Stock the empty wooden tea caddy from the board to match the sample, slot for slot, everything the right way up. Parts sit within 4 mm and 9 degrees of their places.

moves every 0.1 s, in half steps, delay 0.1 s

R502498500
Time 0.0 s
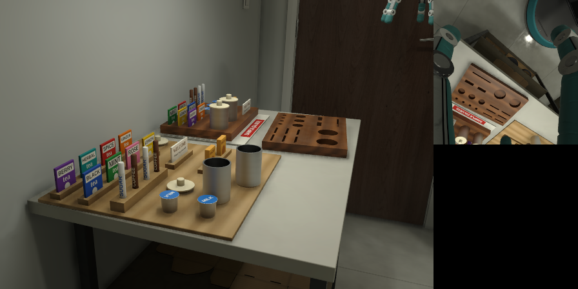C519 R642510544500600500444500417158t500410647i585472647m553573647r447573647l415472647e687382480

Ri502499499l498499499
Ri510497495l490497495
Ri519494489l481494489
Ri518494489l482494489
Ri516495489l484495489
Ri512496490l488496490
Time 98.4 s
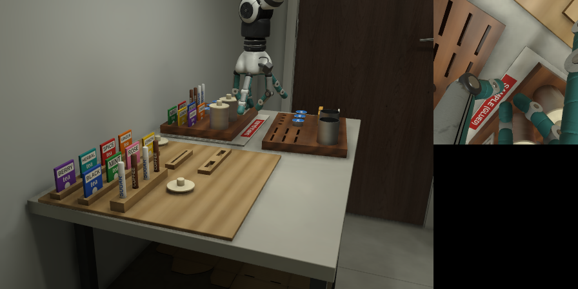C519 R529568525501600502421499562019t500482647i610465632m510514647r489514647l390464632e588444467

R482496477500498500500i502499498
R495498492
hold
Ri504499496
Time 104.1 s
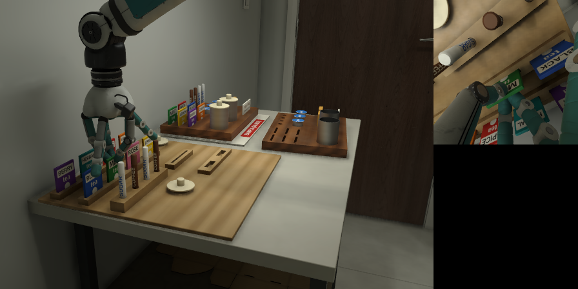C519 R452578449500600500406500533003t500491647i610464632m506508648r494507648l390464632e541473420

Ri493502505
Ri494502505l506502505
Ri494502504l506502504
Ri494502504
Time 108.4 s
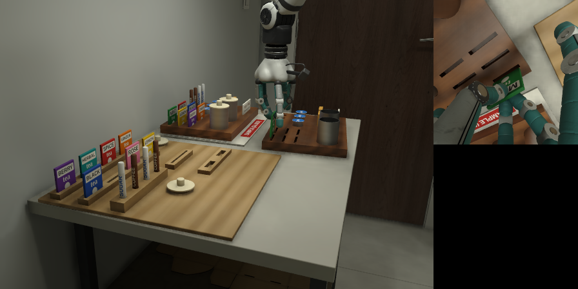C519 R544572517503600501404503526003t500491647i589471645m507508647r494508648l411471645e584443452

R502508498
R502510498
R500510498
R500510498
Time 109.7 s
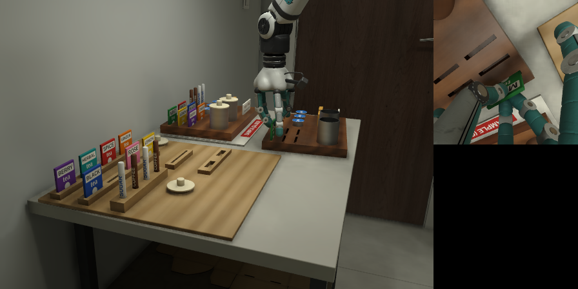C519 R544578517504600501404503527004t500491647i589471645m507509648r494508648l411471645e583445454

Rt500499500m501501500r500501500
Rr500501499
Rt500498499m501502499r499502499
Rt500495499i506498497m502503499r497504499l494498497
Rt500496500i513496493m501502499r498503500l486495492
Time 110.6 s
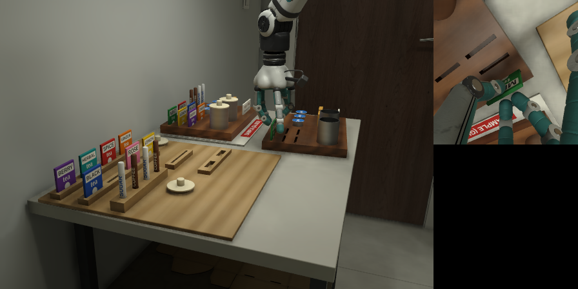C519 R544573517503600501404503527015t500484647i604466637m509513647r491513647l393465635e584442452

R429450465502500502500i507498494
R407466457502502504500l494498494
R396476454500502506500l496499496
R394486450500502506500
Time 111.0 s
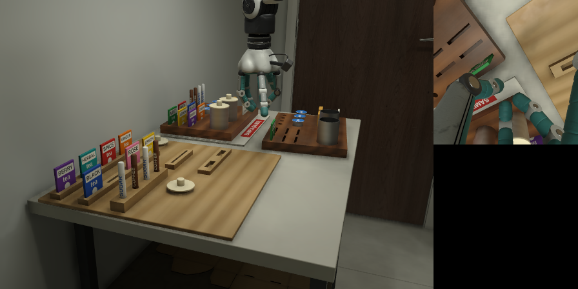C519 R527564509502600502404501527018t500482647i612464630m510514647r490514647l389464631e577440445

R394490450501502508500l496499497
R394492450501502508500
R396494452501502508500l497499497
R394496452501504508500l499500499
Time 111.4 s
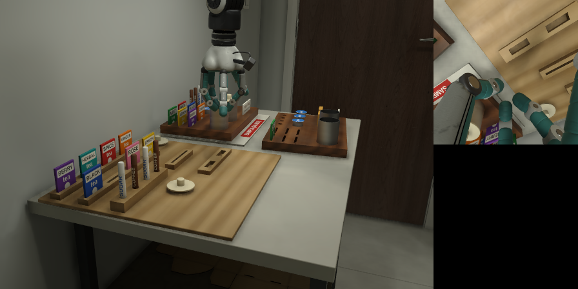C519 R503562499497600503404496529018t500482647i612464630m510514647r490514647l387464629e568444440

R394500450501504508500
R394500450501502508500
R394500452503502508500
R394502452503502508500
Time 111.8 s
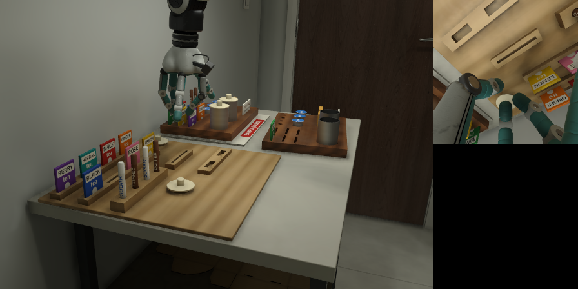C519 R479563488492600503405491531018t500482647i612464630m510514647r490514647l387464629e557453435

R394506452501502508500
R396510452501502508500
R404514455501502508500
R419518462
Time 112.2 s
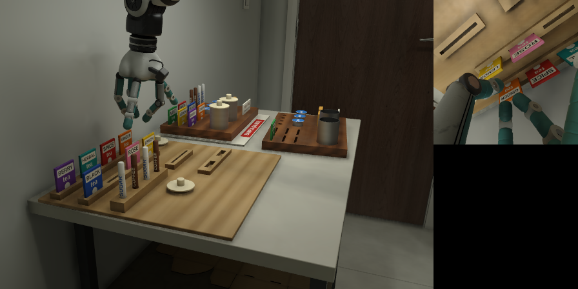C519 R455565477487599505406487533018t500482647i612464630m510514647r490514647l387464629e547468430

R440524474
R465526485
R485522493
R498510498502500504500
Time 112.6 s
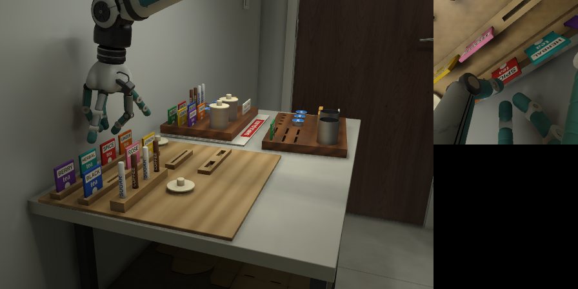C519 R443570472486599505407486533018t500482647i612464630m510514647r490514647l387464629e542483429

hold
hold
hold
hold
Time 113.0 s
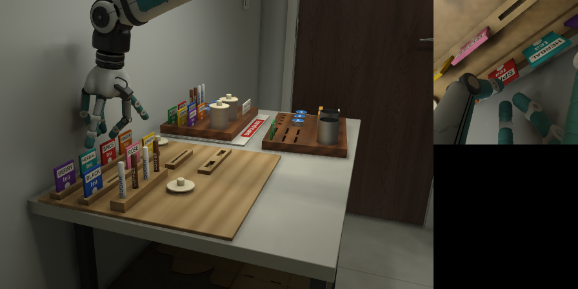C519 R443571472485599506407484533018t500482647i612464630m510514647r490514647l387464629e542481428

hold
R504498502
R506496502
hold
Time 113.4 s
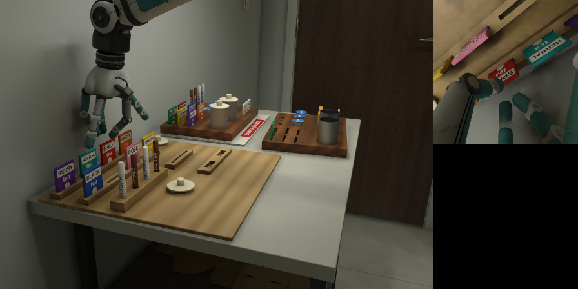C519 R443571472485599506407484533018t500482647i612464630m510514647r490514647l387464629e542481429

hold
hold
hold
hold
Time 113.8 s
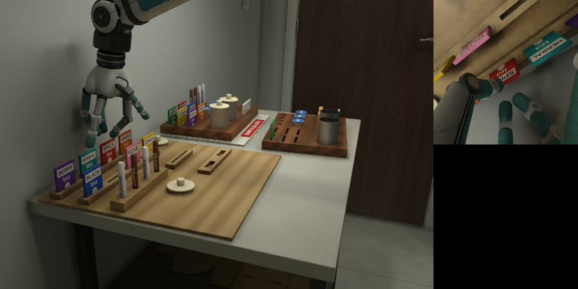C519 R443571472485599506407484533018t500482647i612464630m510514647r490514647l387464629e543480429

hold
hold
hold
hold
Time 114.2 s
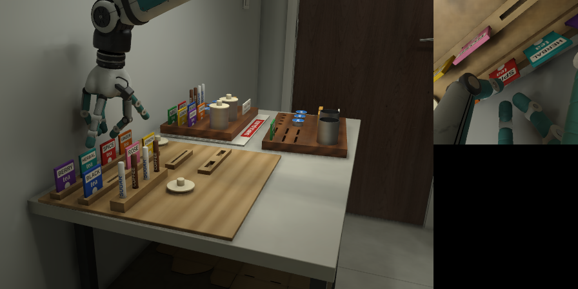C519 R443571472485599506407484533018t500482647i612464630m510514647r490514647l387464629e543480429

hold
hold
R502518500498500498500t500501500m500499500r501499500
R504534500t500504500m498496500r503496500
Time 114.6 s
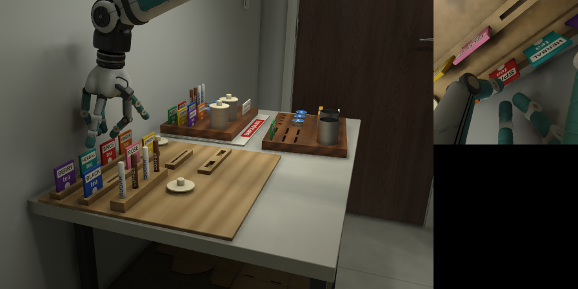C519 R443571472485599505407484533018t500482647i612464630m510514647r490514647l387464629e542483429

R504534502t500505500m497496500
R502516502t500505500m497496500r504495500
R504506500t500505500m496496500r504495500
Rt500505500m496496500r504495500
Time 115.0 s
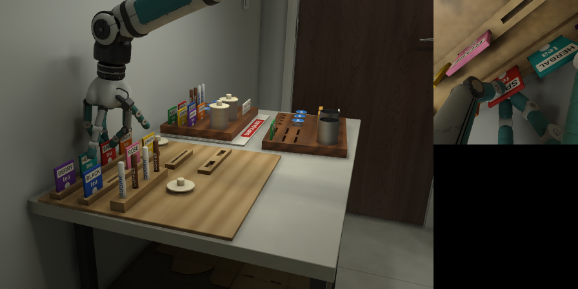C519 R443578472486599505407485533009t500487647i612464630m508510647r493510647l387464629e542487429

R502498500t500505500m496495500r505494502
Rt500500499m495493501
Rt500504497m496496497r504495495l501500501
Rt500507495i495501504m495494493r506493491l506501505
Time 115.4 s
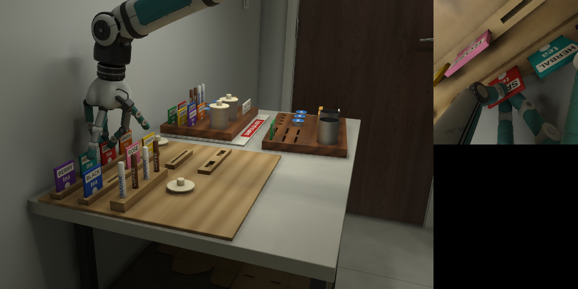C519 R443578472486599505407485533004t500489647i612464630m507508651r493508652l387464629e542487429

Ri494502505m495495492r506494491
Rm495495494r506494493l506502505
Rt500505497i494502505r505493495l506502505
Ri494502505l506502505
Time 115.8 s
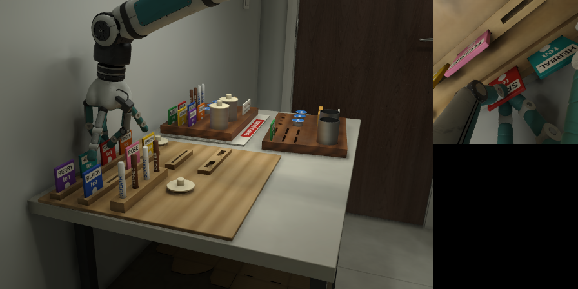C519 R443578472486599505407485533003t500491646i607465634m506508647r494508648l393465634e542487429

R504492500t500505498i494502504m495494496l506502505
R504472500i494502504l506502504
R504448500i493502504l506502504
R510418503i493502504l506502504
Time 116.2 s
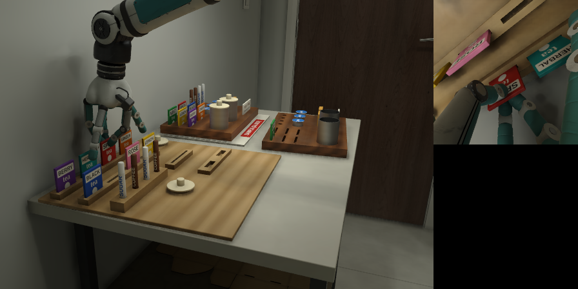C519 R443574472486599505407485533003t500491646i600468639m506508647r494508648l400467639e542483429

R521398510i493502504r506493495l506502503
R544398525500500498500t500506497i493502504
R571418541
R594454555498498496500i496501502l504501502
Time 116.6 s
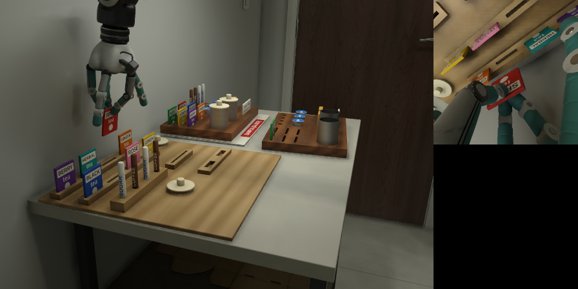C519 R450554476486599505407485533003t500491646i592470644m506508647r494508648l407470643e549463430

R607484562
R611498564498498494500r505494496l504501502
R611498564
R611498564500498494500
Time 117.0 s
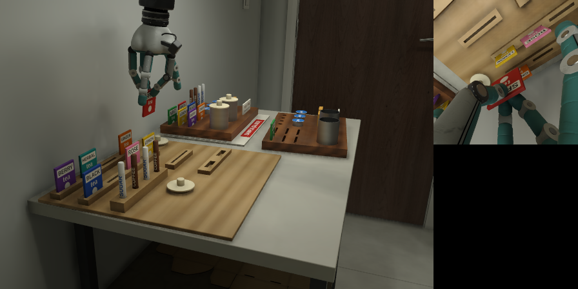C519 R473550489489599503406489532003t500491646i590471645m506508647r494508648l410470645e560449436

R611498566500498494500
R611498566498498494500
R611498564498498494500
R611498564500496494500
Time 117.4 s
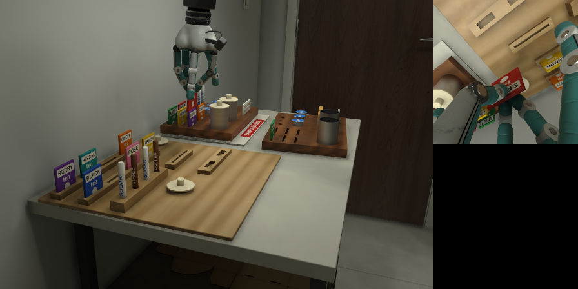C519 R497550504492600502405492530003t500491646i590471645m506508647r494508648l411471645e571442442

R609498564500496494500
R609498564500498494500
R611498562500498494500
R611498562500498494500
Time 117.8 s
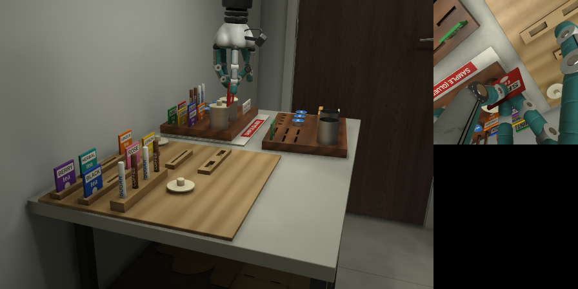C519 R521550518496600501404496528003t500491646i590471645m506508647r494508648l411471645e581439447

R609504562498498494500
R598526557
R584554548500500496500
R554572530
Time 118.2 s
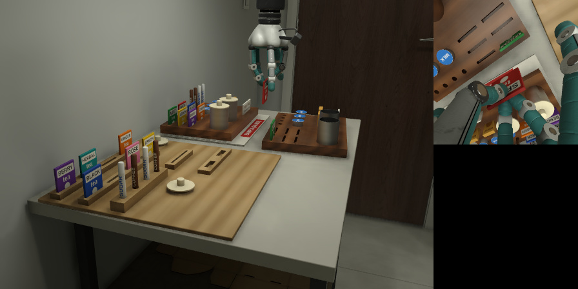C519 R544555531499600499404499527003t500491646i590471645m506508647r494508648l411471645e588443455

R525578514
R508564501t500507496
R504542498
R502518498
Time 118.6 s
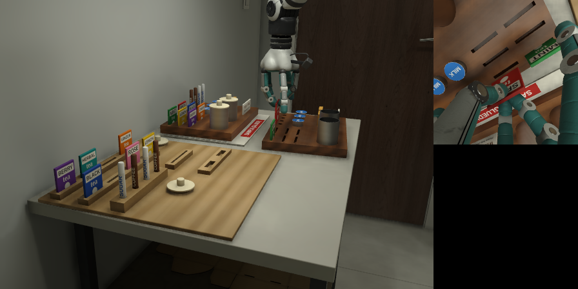C519 R549570535500600499404500527003t500491646i590471645m506508647r494508648l411471645e588450460

R502504498
Rm495495496r504495496
hold
hold
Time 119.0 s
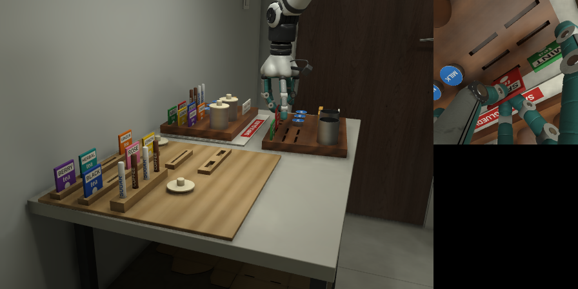C519 R550572535500600500404500527003t500492646i590471645m506508647r493508648l411471645e588450461

hold
R500496496m495494496r505494496
hold
R500498496
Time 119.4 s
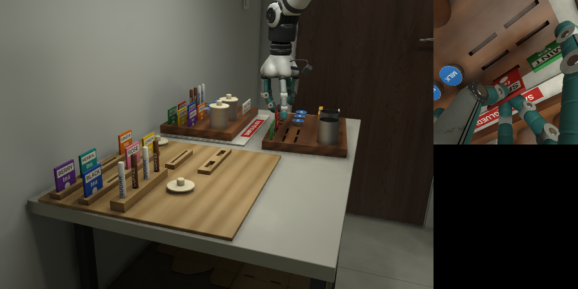C519 R549572535500600500404500527003t500492646i590471645m506509647r493508648l411471645e588450460

hold
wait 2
R502498498500498502500
R502502498496494506500
R502504500496494506500
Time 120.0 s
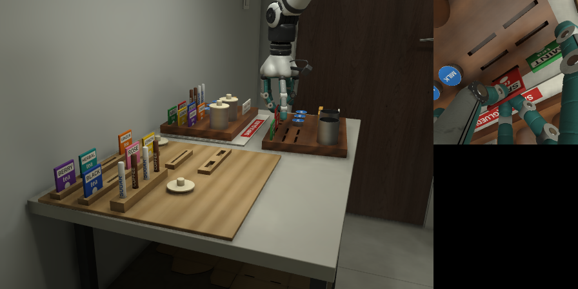C519 R549572534499600499403499526003t500492646i590471645m506509647r493508648l411471645e588450461

R502508500
R502510498
R502510498
R502508498
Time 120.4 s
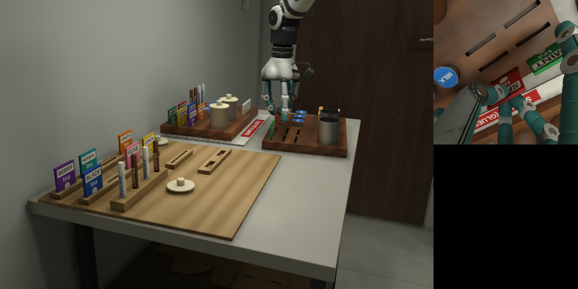C519 R549574534497600498403498524003t500492646i590471645m506509647r493508648l411471645e588452462

R502508498
R500508498
R500508498
R502508496
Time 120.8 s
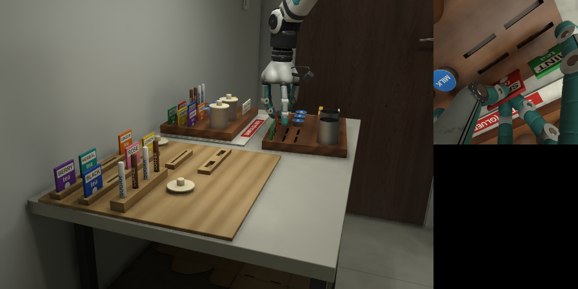C519 R549577535497600498403498524003t500492646i590471645m506509647r493508648l411471645e588453462

hold
hold
hold
R500498498t499504498m497496498r504496498
R500500500t500501499m499499499r501499499
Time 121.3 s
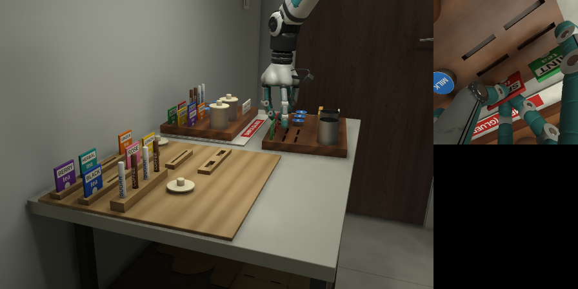C519 R550578534497600498403498524003t500492646i590471645m506509647r493508648l411471645e588454463

Rt500499500m500501500r499500500
R502498498r499501500
Rt500499500m501501500
Rt500499500
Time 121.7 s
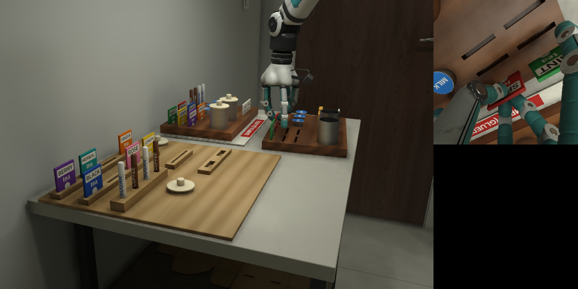C519 R549578535497600498403498524007t500490646i590471645m507510648r492510649l411471645e588454463

Rt500496499m502503499r498503499
Rt500496500m502503500
Ri505498497r498504499l494498497
R502490498i513496492m501501500r500502500l487496492
R502470498t500496501i516495490m502502500r499502500l482494489
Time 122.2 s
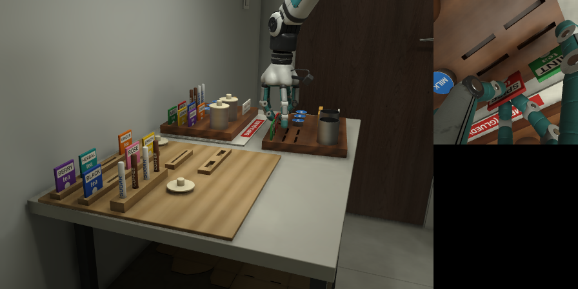C519 R549577535497600498403498524014t500486646i593469643m509513647r490513647l406469643e588453463

R491450493i515495490r499501499l485495490
R464442477i512496491l488497491
R437446459500502500500t500499500l494498495
R414460446i505499496r500501500
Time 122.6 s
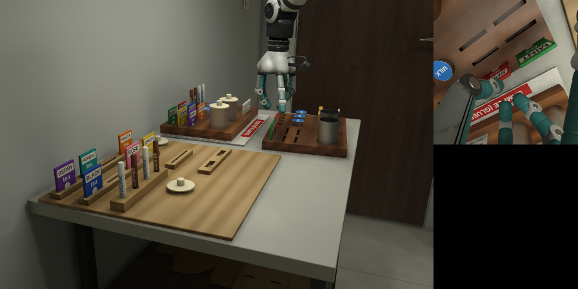C519 R542566530497600498403498525019t500483647i610464632m510514647r489514646l391465633e586447457

R401474439500502498500
R397484437500504498500l498499498
R397488437500504500500i501500499
R399494437500504500500l499500499
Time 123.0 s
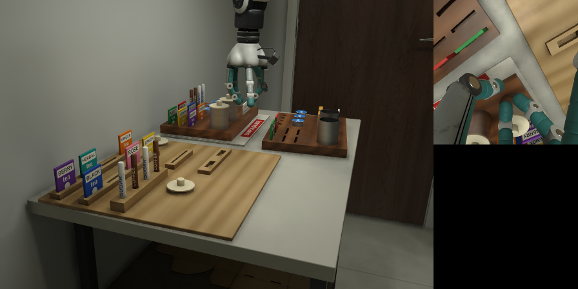C519 R519563517498600498404499527019t500483647i612464630m510515647r490514646l388463630e576447450

R399496435502504500500
R397498435502504500500
R397500437500504500500
R399502439500504500500
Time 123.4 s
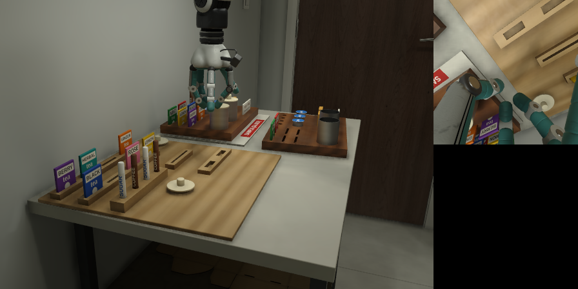C519 R496562503499600499405500530019t500483647i613464629m510515647r490514646l388463629e564452444

R399504439500504500500
R399508439500504500500
R405514441
R420520450500502500500
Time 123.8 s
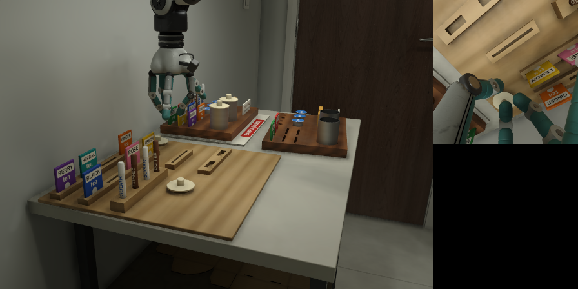C519 R474565490500600500405500533019t500483647i613464629m510515647r490514646l388463629e553464438

R441524462
R466526478
R485522489m500500499
R496512496
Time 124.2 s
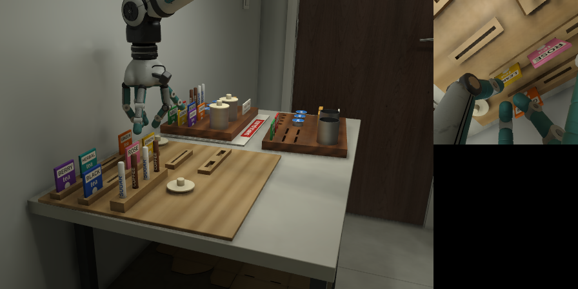C519 R465570484501600500406501533019t500483647i613464629m510514647r490514646l388463629e548474436

hold
hold
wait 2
R504498502
R504498504
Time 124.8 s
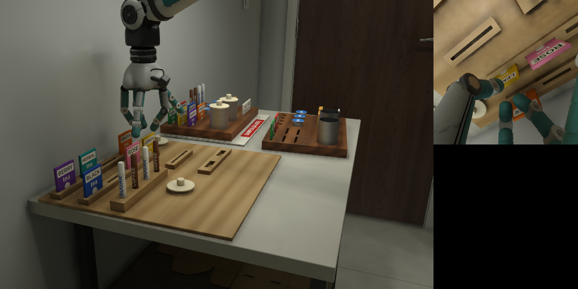C519 R464571484500600500406500533019t500483647i613464629m510514646r490514646l388463629e548474436

hold
hold
hold
R504518500t500503500m499499500r501498500
R504534500t500505500m498496500r503496500
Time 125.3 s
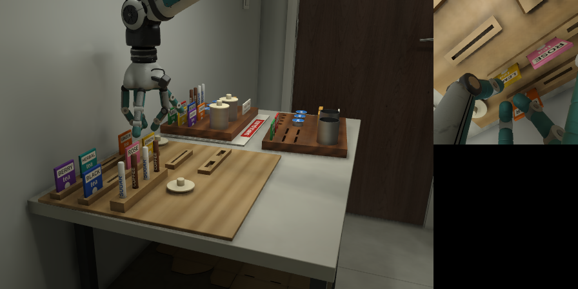C519 R464571485500600500406500533019t500483647i613464629m510514646r490514646l387463629e548475436

R502532500t500505500
R502518500t500505500m498496500r503496500
Rt500505500m497496500r503496500
Rt500505500r503496500
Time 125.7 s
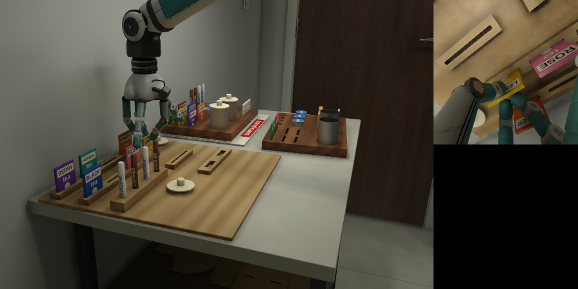C519 R465578485500600500406500533009t500489647i613464629m508511646r493510647l387463629e547479437

Rt500505500m497496500r503495500
Rt500501499m499499499r501498499
Rt500504497i499500501m497497498r503496497l501500501
Rt500508495i495501505m495495496r505494495l505502505
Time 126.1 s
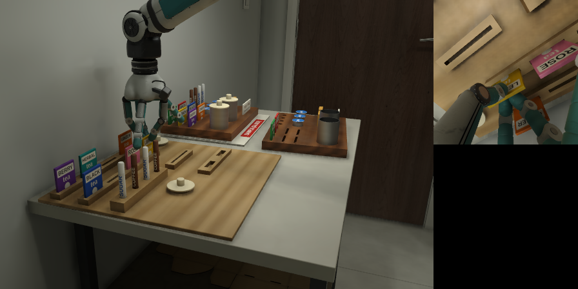C519 R465577485500600500406500533005t500490648i613464629m507509647r493509648l387463629e547478437

Rt500508495i494502505l506502505
Ri494502505l506502505
Rt500507496i494502505l506502505
Ri494502505l506502505
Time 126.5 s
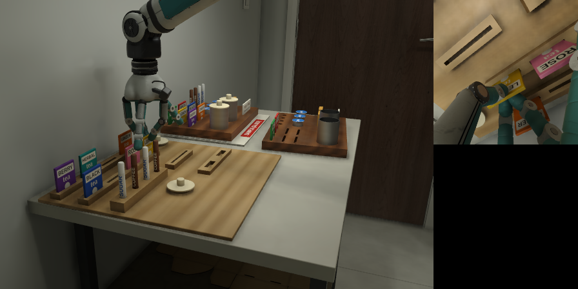C519 R465578485500600500406500533004t500491646i607466634m507509647r494508647l394465635e547478437

R502494500
R504474500i494502504l506502504
R508450501i494502504m496495496l503501502
R531428508
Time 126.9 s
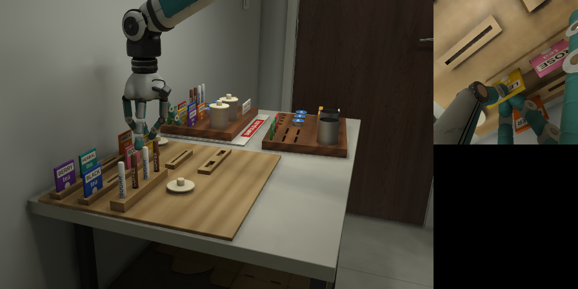C519 R465574485500600500406500533004t500491647i600468639m507509647r494508647l400468640e548474436

R557422518i495501503l503501502
R586430530
R605450536500498500500
R615468540500496500500i498501501m496495497
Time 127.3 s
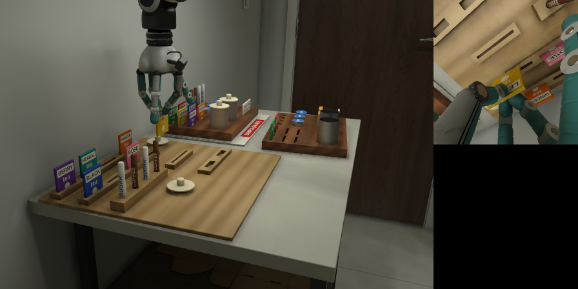C519 R479559489500600500406500533004t500491647i595469643m507508646r494508647l403468642e559453437

R619480541
R621488541500498498500
R619494541500496498500i498501501
R619496541
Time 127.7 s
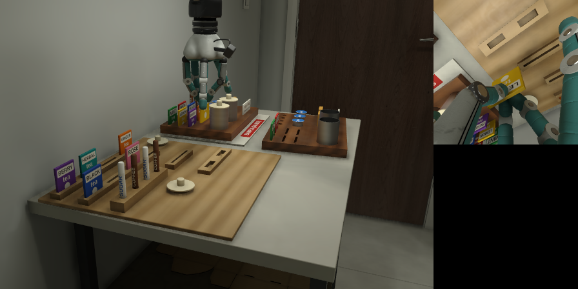C519 R505556498500600500405500531004t500491647i594470643m507509647r494508647l403469642e572440440

R621498541500496500500
R621498539
R619500539502498498500i498500501
R615510540502498498500
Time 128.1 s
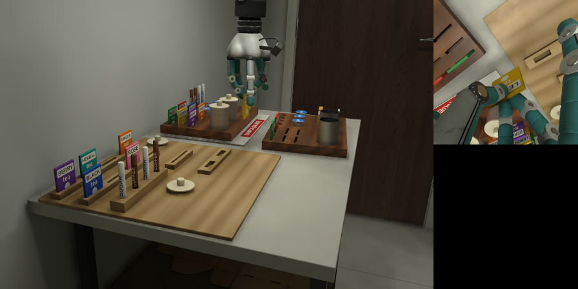C519 R531556508499600500404499528004t500491647i592470644m507509647r494508647l404469642e585433443

R607526536500498498500
R576548524
R543566513
R518560505
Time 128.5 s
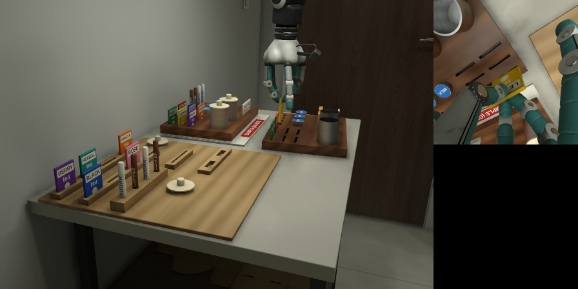C519 R551564514500600500404500527004t500491647i591470645m507508647r494508647l404469642e590435449

R506542502
R502518498
R502504496
hold
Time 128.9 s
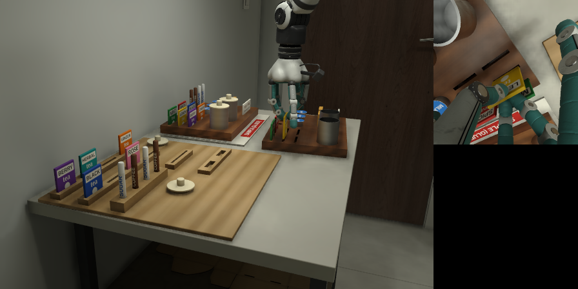C519 R553572515500600500404500527004t500491647i591470645m507508647r494508647l404469642e589438451

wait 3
R500498498
hold
R500498498
hold
hold
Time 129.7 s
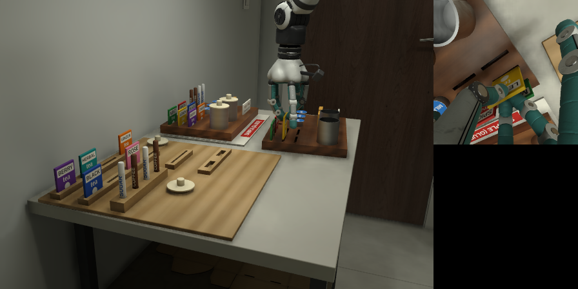C519 R552572515500600500404500527004t500491647i591470645m507508647r494508647l404469642e589438451

hold
R502500498500498502500
R502504500502496504500
R502506500
R502508498
R500510498
